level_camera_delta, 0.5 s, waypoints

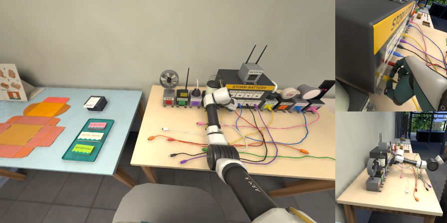R 384 541 541, 1 91 41, 100 0 -2, 2, tips 20 35 107, 20 57 108, 6 45 62, -10 43 55, -22 42 51. Base. Camera 582, 0 74 68, 100 1 0

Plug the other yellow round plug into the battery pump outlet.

R499499502500500500499t501515492i501487491m500500500r499501500l500500500 B500500500
